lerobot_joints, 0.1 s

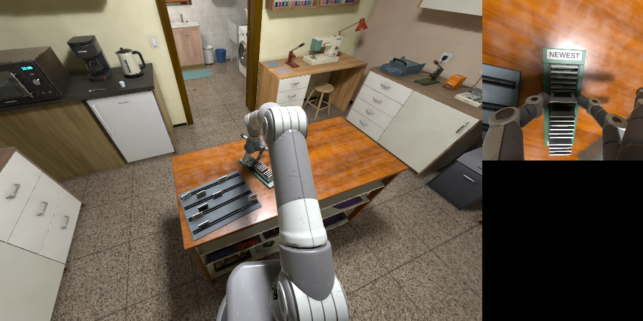R joints -2 53 1 75 -21 59 45, 734 27 64, 3 -5 -100, 58 -81 5, 48, tips 0 -36 176, 30 126 155, 0 36 179, -30 126 156. Torso joints 764. Camera 20 151 833, 68 -5 -73, -7 -100 0
{"j1.pos": -2.5, "j2.pos": 53.1, "j3.pos": 1.5, "j4.pos": 74.8, "j5.pos": -21.0, "j6.pos": 59.5, "j7.pos": 45.2, "grip.pos": 32, "thumb_x.pos": 0.0, "thumb_y.pos": -36.0, "thumb_z.pos": 176.1, "index_x.pos": 30.3, "index_y.pos": 126.2, "index_z.pos": 155.5, "middle_x.pos": 0.0, "middle_y.pos": 35.5, "middle_z.pos": 178.7, "ring_x.pos": -30.3, "ring_y.pos": 126.1, "ring_z.pos": 155.5, "t1.pos": 763.7}

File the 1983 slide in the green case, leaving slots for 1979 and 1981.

{"j1.pos": -2.5, "j2.pos": 52.2, "j3.pos": 1.4, "j4.pos": 74.9, "j5.pos": -21.2, "j6.pos": 60.4, "j7.pos": 44.8, "grip.pos": 35, "thumb_x.pos": 0.0, "thumb_y.pos": -39.5, "thumb_z.pos": 176.1, "index_x.pos": 30.3, "index_y.pos": 125.6, "index_z.pos": 156.0, "middle_x.pos": 0.0, "middle_y.pos": 39.0, "middle_z.pos": 178.7, "ring_x.pos": -30.3, "ring_y.pos": 125.6, "ring_z.pos": 156.0, "t1.pos": 763.8}
